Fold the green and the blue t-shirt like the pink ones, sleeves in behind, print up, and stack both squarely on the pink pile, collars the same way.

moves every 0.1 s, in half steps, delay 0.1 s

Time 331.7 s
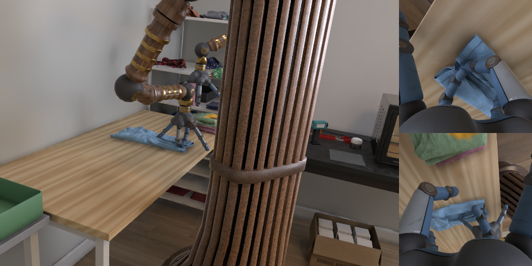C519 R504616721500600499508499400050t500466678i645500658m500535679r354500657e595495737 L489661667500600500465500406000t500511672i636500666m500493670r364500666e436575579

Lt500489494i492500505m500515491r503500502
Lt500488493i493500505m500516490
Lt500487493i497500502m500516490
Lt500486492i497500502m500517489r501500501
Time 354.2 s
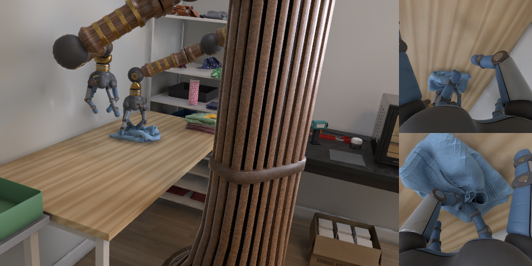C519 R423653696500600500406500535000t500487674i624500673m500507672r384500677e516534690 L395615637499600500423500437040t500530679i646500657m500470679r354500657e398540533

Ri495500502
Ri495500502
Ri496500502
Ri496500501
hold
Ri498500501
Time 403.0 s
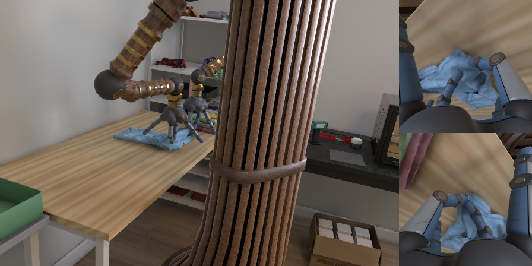C519 R502650709499600500457500410000t500490675i629500671m500510673r385500677e584518730 L478651657502599516487516402023t500522676i643500661m500479676r356500659e424569557

L508514496498488502500t500499499i503500497m500502499r500500501
L508514496500488500500t500493497i501500499m500510495r504500504
L506514496500488500500t500501501i503500497m500498502r500500499
L506514496498488500500i503500497m500495503r499500499
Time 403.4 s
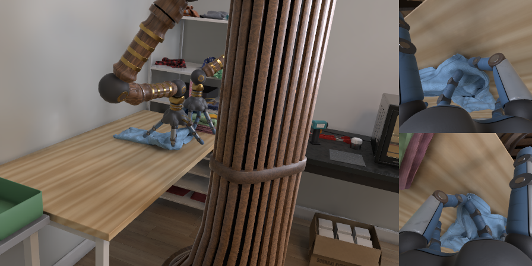C519 R502650709499600500457500410000t500490675i629500671m500510673r385500677e584518730 L479654656500599515497515401020t500521676i640500663m500481676r355500659e427572556

L504514498498490500500i507500494r496500497
L502514498498490500500r497500497
L502514498498490500500r497500497
L502512500498490500500i504500496
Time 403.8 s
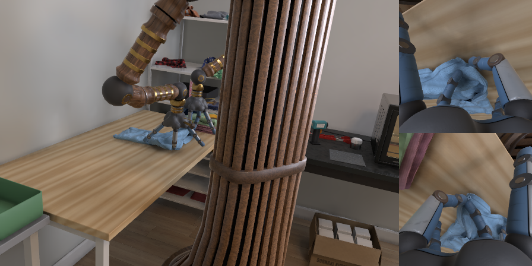C519 R502650709499600500457500410000t500490675i629500671m500510673r385500677e584518730 L480658656499599513505513401027t500523679i642500661m500477678r355500659e431574556

L500510500498490500500
L500508498500492500500t500498500m500502500
L502506498t500497498i502500498m500504498r501500501
L502504498t500498500m500502500r499500500
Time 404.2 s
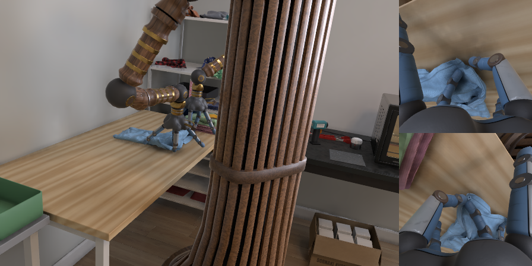C519 R502650709499600500457500410000t500490675i629500671m500510673r385500677e584518730 L480660656499599512512512401027t500523679i642500661m500477679r354500658e433575556

Lt500497499m500504498r501500501
Lt500495498i499500500m500508497r506500505
L500500500t500501501i505500496m500499501r501500500
Lt500501501i505500496m500498501
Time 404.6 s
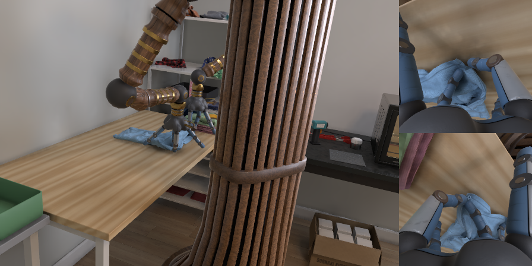C519 R502650709499600500457500410000t500490675i629500671m500510673r385500677e584518730 L480661656499599512513512402018t500519678i641500662m500481677r357500660e433575556

Lt500498499i505500496m500502499r495500496
Lt500501500i504500496m500500501r494500494
Lt500497498i499500500m500506497r496500497
L500498500t500493496i495500504m500511494r501500501
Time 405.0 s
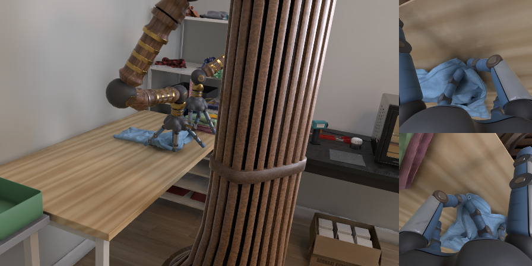C519 R502650709499600500457500410000t500490675i629500671m500510673r385500677e584518730 L480661656499599512513512402017t500518677i645500659m500482677r359500662e433575556

Lt500501502i503500497m500499502r496500496
Lt500501501i506500495m500499501r497500497
Lt500496498i504500496m500507496r500500499
Lt500485491i498500502m500521486r504500503
